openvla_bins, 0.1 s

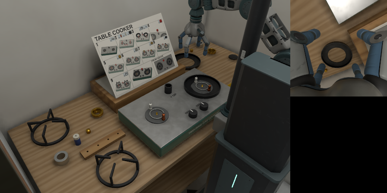R 260 -260 1365, 2 78 63, -82 -35 46, 125, tips 0 -72 157, 72 0 157, 0 72 157, -72 0 158. Base. Camera 832, -2 -77 -64

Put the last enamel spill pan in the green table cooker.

126 120 148 128 128 128 199 128 128 128 128 128 128 128 128 128 128 128 128 128 128 128
